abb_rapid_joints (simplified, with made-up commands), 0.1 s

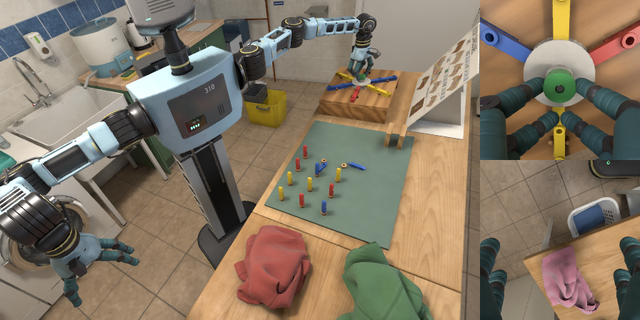R joints -54 85 72 114 -86 107 110, 360 -439 259, 0 0 -100, 0 100 0, 112, tips 19 -66 131, 19 66 131, -19 66 131, -19 -66 131. L joints 89 112 -99 54 -83 82 -155, 131 771 127, 0 -1 -100, -13 -99 0, 25, tips 18 20 131, 19 -21 131, -19 -8 127, -19 8 128. Torso joints 723. Base. Camera 802 -257 776, -66 32 -68, 58 79 -19
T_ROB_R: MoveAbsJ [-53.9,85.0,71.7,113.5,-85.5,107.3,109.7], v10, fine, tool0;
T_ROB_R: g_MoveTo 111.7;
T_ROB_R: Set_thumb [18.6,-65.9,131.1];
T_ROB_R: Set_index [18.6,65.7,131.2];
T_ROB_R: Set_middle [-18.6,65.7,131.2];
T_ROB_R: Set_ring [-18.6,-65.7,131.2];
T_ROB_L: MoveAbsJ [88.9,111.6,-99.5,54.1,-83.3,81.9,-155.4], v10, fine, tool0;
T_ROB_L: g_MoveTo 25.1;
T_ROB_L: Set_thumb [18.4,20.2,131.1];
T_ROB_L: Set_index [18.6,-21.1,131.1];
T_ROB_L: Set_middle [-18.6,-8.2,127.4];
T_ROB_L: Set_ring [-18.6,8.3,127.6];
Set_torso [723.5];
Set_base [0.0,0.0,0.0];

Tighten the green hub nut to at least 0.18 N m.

T_ROB_L: MoveAbsJ [88.8,111.4,-99.4,53.6,-83.3,82.0,-157.8], v20, fine, tool0;
T_ROB_L: g_MoveTo 29.6;
T_ROB_L: Set_thumb [18.4,23.2,131.1];
T_ROB_L: Set_index [18.6,-24.2,131.1];
T_ROB_L: Set_middle [-18.6,-11.2,127.4];
T_ROB_L: Set_ring [-18.6,11.3,127.6];
Set_base [0.0,0.1,0.0];
